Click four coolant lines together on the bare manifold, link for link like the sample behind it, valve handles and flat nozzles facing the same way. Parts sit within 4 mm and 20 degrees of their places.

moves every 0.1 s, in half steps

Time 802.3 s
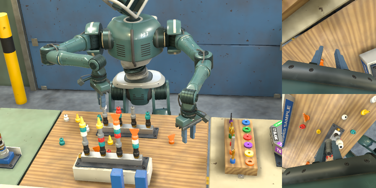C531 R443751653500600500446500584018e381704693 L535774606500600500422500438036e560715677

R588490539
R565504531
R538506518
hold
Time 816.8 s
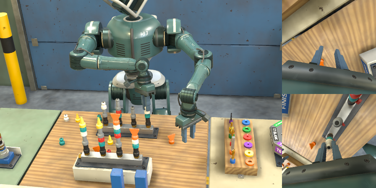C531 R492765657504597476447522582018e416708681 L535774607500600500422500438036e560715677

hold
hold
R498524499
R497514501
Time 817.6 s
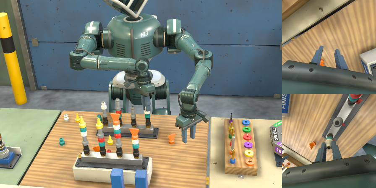C531 R492765657505597477447522582018e415708681 L535774606500600500422500438036e560715677

R499510497508500502500
R499510495514500504500
R500508493519500504500
R500508493519500504500
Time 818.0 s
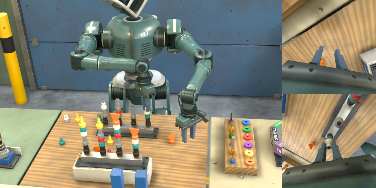C531 R492765656504599484447516583018e417708681 L535774606500600500422500438036e560715677

R500508493518498506500
R500508496518498506500
R500508496518500506500
R502508497516500505500
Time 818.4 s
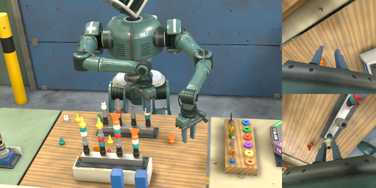C531 R492765654502600494446505584017e420709681 L535774606500600500422500438036e560715677

R501508498511498504500
hold
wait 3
R500514504
R500520504
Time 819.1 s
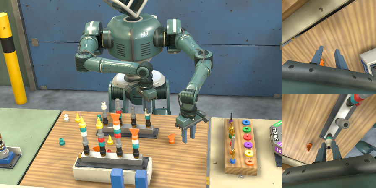C531 R492765653500600498446502584017e422710681 L535774606500600500422500438036e560715677

R500526504
R500530504
R500534504
R500536504
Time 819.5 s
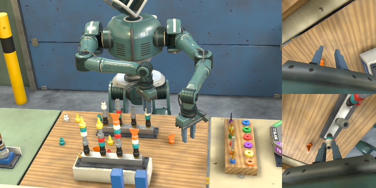C531 R492765653500600498446502584017e422710681 L535774607500600500422500438036e560715677

hold
R498534503
R498518503
R498502503
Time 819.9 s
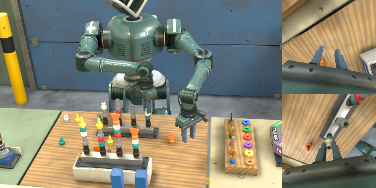C531 R492765653500600498446502584017e422710681 L535774607500600500422500438036e560715677

R498498503
hold
hold
hold
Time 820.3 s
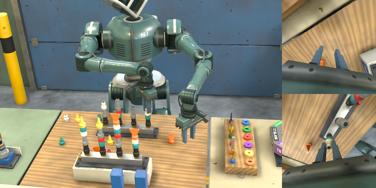C531 R492765653500600498446501584017e422710681 L535774606500600500422500438036e560715677

R500500500500500500500
hold
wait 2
R500500500500500500518
hold
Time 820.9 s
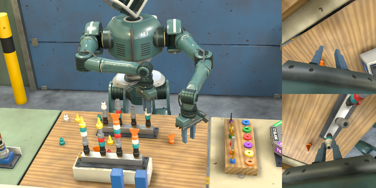C531 R492765653500600498446502584024e422710681 L535774606500600500422500438036e560715677

hold
hold
R498500499
R482496487503502502500
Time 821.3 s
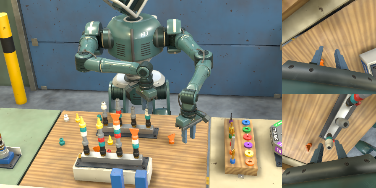C531 R492765653500600498446502584035e422710681 L535774606500600500422500438036e560715677

R461490471
R434496446503504499500
R415508428501506498500
R406522418500508500500
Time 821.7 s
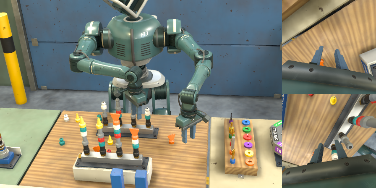C531 R477765641500600500449500586035e415710681 L535774606500600500422500438036e560715677

R406528418499508502500
R410534420500508500500
R409540422500508500500
R412550424500508500500
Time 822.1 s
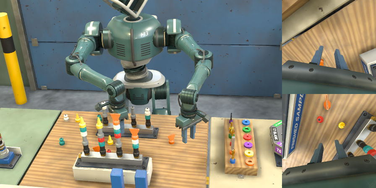C531 R458772624500600500454500589035e410714682 L535774606500600500422500438036e560715677

R416560429499508502500
R439564446
R462562466497504501500
R486542485
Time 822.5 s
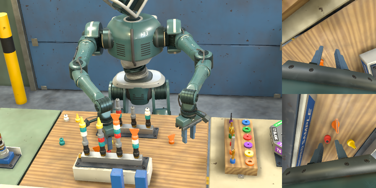C531 R446785615500600500458500591035e413721682 L535774606500600500422500438036e560715677

R496518495
R501502498500500500500
hold
hold
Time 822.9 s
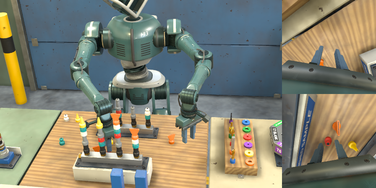C531 R446786614500600500458500591035e414722682 L535774606500600500422500438036e560715677

hold
hold
R503516499
R504530498
R504534498
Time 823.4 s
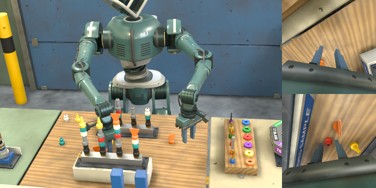C531 R446790614500600500458500591035e416724682 L535774606500600500422500438036e560715677

R501524498
R500514500
hold
hold
R500500500500500500480
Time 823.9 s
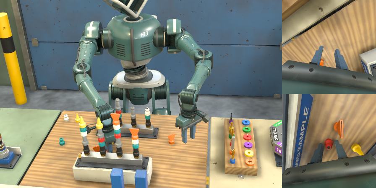C531 R446792614500600500458500591035e417725682 L535774606500600500422500438036e560715677

hold
hold
hold
hold
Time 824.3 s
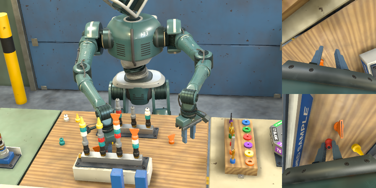C531 R446792614500600500458500591018e417725682 L535774606500600500422500438036e560715677

hold
R502496501500500500496
R502476504
R505450507
R512422519
